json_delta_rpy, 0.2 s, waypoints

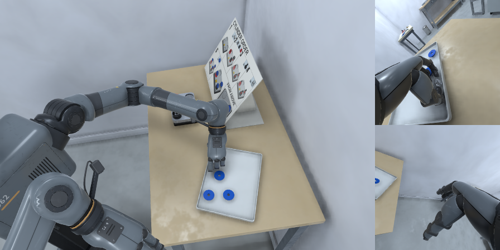R 505 -3 309, 0 0 -100, 100 0 0, 96, tips 17 -13 122, 29 106 123, 6 107 125, -18 107 121. L 507 411 7, 0 -1 -100, -42 91 -1, 14, tips 18 -25 107, 26 -68 109, 6 -44 74, -13 -40 67. Base. Camera 725 -72 915, -34 53 -78, 89 45 -9

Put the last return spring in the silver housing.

{"right": {"position": {"x": 1.0, "y": -0.3, "z": -0.4}}, "left": {"position": {"x": 0.2, "y": -0.1, "z": 0.5}, "grip": 0.07, "thumb": {"thumb_x": 0.0, "thumb_y": -4.7, "thumb_z": 0.0}, "index": {"index_x": -0.3, "index_y": 7.2, "index_z": 0.0}, "middle": {"middle_x": 0.0, "middle_y": 0.0, "middle_z": 0.1}, "ring": {"ring_x": 0.0, "ring_y": 0.0, "ring_z": 0.1}}, "base": {"forward": 0.1, "left": 0.1, "turn_left": 0.0}}
